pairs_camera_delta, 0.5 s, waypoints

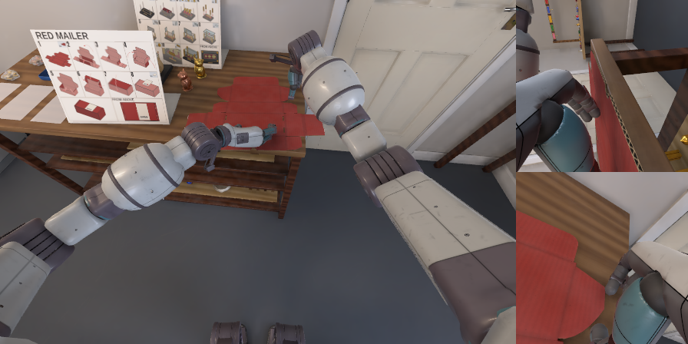R 151 -341 870, -1 58 81, 26 -78 56, 30, tips 24 23 134, 24 92 135, 9 54 93. L -13 -156 757, 15 -44 89, -99 -6 14, 96, tips 12 2 152, 23 -114 154, 6 -116 154. Base. Camera 1344, 0 -54 -84

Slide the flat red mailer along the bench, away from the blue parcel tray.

R: position x=+0 y=+0 z=+2 rotation rx=-0.1 ry=+0.0 rz=+0.0 grip=+1 thumb thumb_x=+0 thumb_y=+0 thumb_z=+0 index index_x=+0 index_y=+1 index_z=+0 middle middle_x=+0 middle_y=+0 middle_z=+0 | L: position x=+30 y=+36 z=-9 rotation rx=-1.2 ry=-0.7 rz=+0.9 grip=-1 thumb thumb_x=+9 thumb_y=-3 thumb_z=+2 index index_x=+6 index_y=-2 index_z=+0 middle middle_x=+0 middle_y=+0 middle_z=+0 | base forward=+0 left=+0 turn_left=+0.0
